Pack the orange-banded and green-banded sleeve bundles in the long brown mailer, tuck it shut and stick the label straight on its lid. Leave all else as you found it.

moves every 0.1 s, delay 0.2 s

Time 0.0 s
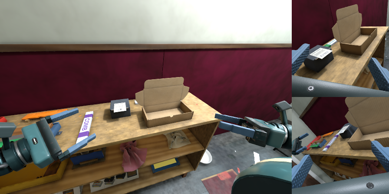C530 R565560319414507551550537579110e598608236 L449561314562507579570540441110e412614221 E482529

hold
R500498500 L500498500
R500493500e500493500 L500492500e500493500
R500485500e499485499 L500485500e500485499
R500479500e500479500 L500479500e500479500
R500475500e502478502 L500476500e498478503
R500475500e502478502 L500476500e498478503
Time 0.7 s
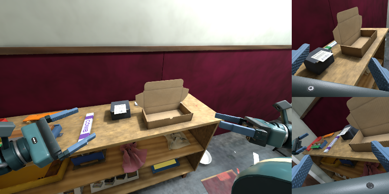C530 R565560319414507551550537579110e599607237 L449561314562507579570540441110e411614222 E482529

R500478500e501479501 L500478500e499479502
R500480500e500479500 L500479500e500480501
R500480500e500480499 L500480500e500480500
R500481500e499480499 L500481500e501480499
R500480500e500480500 L500480500e500480500
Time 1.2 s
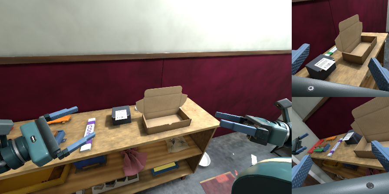C530 R565558319414507551550537579110e599607237 L449559314562507579570540441110e411613223 E482529

R500480500e500480500 L500480500e500480500
R500481500e499480500 L500481500e500480499
R500483500e498481499 L500483500e502481497
R500488500e496483497 L500488500e503483494
R500494500e497491498 L500494500e502491496
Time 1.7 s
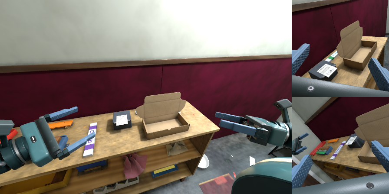C530 R565559319414507551550536579110e599607237 L449560314562507579570540441110e411614222 E482529

hold
hold
hold
hold
hold
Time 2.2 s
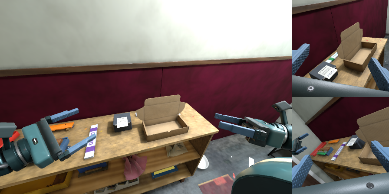C530 R565560319414507551550537579110e598608236 L449561314562507579570540441110e411614221 E482529

B501498500
B504494499
B507489499
B510484498
B513479497
B515476497
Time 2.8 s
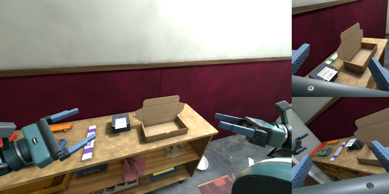C530 R565560319414507551550536579110e598608236 L449561314562507579570540441110e412614221 E482529

B517472497
B519469497
B521467496
B522466496
B522465495
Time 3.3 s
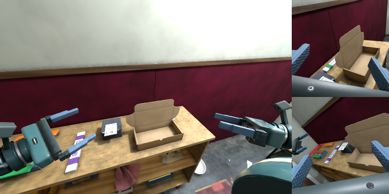C530 R565560319414507551550537579110e598608236 L449561314562507579570540441110e411614221 E482529

B522463495
B522463496
B522464496
B521466496
B520468496
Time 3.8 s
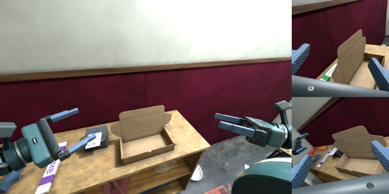C530 R565560319414507551550537579110e598608236 L449561314562507579570540441110e411614221 E482529

B519471496
B517474497
B514477498
B511481498
B509485498
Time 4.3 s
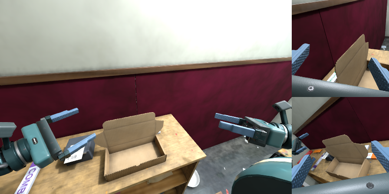C530 R565560319414507551550537579110e598607236 L449561314562507579570540441110e411614221 E482529

B506490499
B503495499
hold
hold
hold
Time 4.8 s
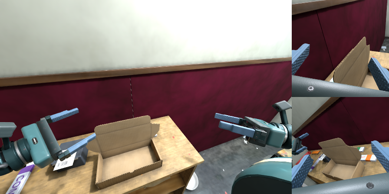C530 R565560319414507551550537579110e598608236 L449561314562507579570540441110e411614221 E482529

hold
E502501
E518505
E544512
E565518
E568519
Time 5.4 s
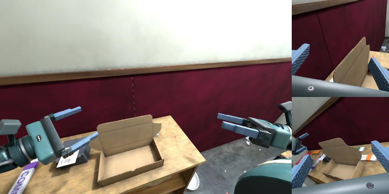C531 R571560314418507557555537575110e599607230 L455561317567507574566540437110e411614228 E486530

E549514
hold
hold
hold
hold
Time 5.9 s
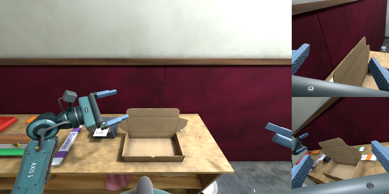C535 R590558295434507575572537559110e596606207 L478559326583507556549540422110e414612250 E500534

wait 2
R493499521498498498495 L503498521495502505495
R486497543496496495491 L507496541491504511491
R484497552495495494500 L508498548490505513500
R484497550496495494495 L507499544489504512496e503466555
R483498547497495494500 L507503538490504512500e507470545
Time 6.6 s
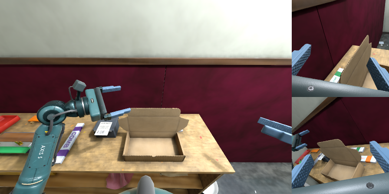C535 R586557307432513572571535561101e609600216 L481558338584520551541538417101e411602270 E500534

R483501544497494493496 L507510533491504512495e508473535
R482505541497493492500 L507517528491504512500
R482508537498492492495 L507521523491504511496
R481511534499491491500 L508524520492503511500
R481514531499491490495 L507527517493503510495
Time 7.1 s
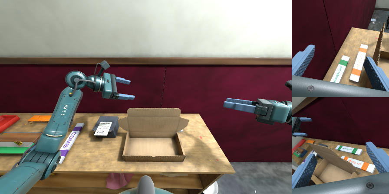C535 R576558331426527562567530568088e625584237 L485563357580547537526529408088e416588289 E500534

R481516528499490489500 L507528515493503510500
R481518526500489489496e493495542 L507529513493503510496
R481520524500488489500 L506530511494503509500
R479521522500487488495 L506531509494503509495
R479522521501487487500 L506531508494502509500
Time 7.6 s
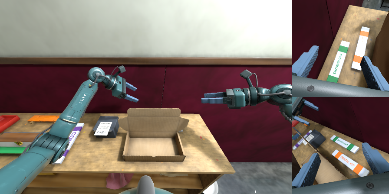C535 R566567347423543546558518579078e625577259 L489579365571566524515519403079e421582296 E500534

R479523520501487487497 L506529507495502508500
R480524518500487488500 L505528506495503508500e515497506
R480525516500487488500 L505527506495503507500
R480526515501487488500 L505526506495502507500
R479526513501487487500 L505524506496502507500
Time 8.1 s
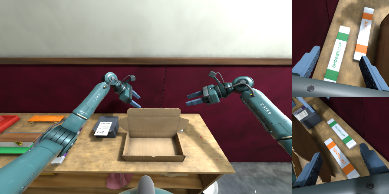C535 R555580358426562527539506592070e613577279 L492595369561578512507510401074e429579300 E500534

R479527509500487487500 L505521506496502507500
R479529505500488487500 L504521505496501506500
R477532498500488487500 L503519505497501505500
R475534491499488487500 L503517504497502505500
R473537485499488487500 L502509503
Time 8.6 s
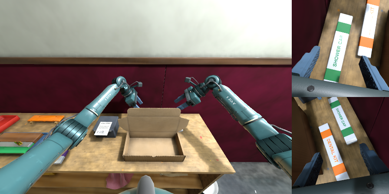C535 R543596363439579510516499599070e601576291 L495608372551586503503502400074e437575303 E500534

R475536482499489488500
R485522487499493493500 L499500500
R495507495
hold
hold
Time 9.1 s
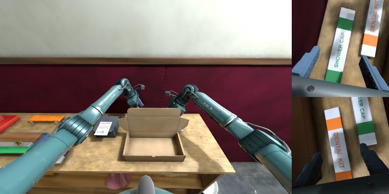C535 R532611357454589499497500600070e594578294 L495612373548588500501500400074e439573304 E500534

R499514499 L504514500
R498529498500501500500 L507529499
R498534498 L508534499
R499530499500501500500 L507530499
R499526498 L506526499
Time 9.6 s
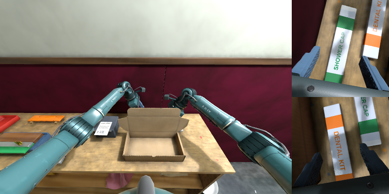C535 R532620356454589499498500600070e594582292 L497620373548588500501500400074e442576303 E500534

R498521499 L505521499
R498517500 L503516500
R498514499 L502514500
R499508499 L501508500
hold
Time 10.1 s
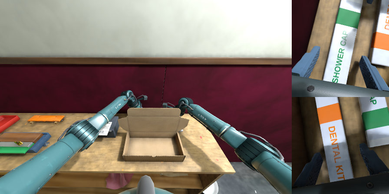C535 R531632356454589499499500600070e592586290 L500632372548588500501500400074e446578302 E500534

hold
R499503500499500500460 L500500501500500500460
R499503500499500500460 L500500501500500500460
R499503500499500500460 L500500501500500500460
R500503497499500499460 L500500500500500500460
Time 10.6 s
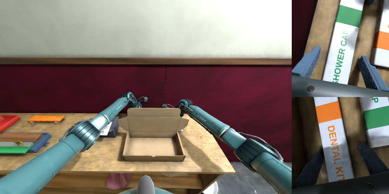C535 R531632356454589500499499600066e592586290 L500633372548588501501500400063e446578302 E500534

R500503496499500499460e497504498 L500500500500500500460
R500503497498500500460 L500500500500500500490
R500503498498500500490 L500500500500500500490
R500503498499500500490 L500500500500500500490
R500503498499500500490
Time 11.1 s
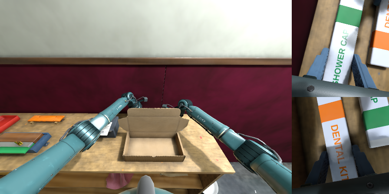C535 R531633356454589501499499600043e591587290 L500634372548588501501500400043e446578302 E500534

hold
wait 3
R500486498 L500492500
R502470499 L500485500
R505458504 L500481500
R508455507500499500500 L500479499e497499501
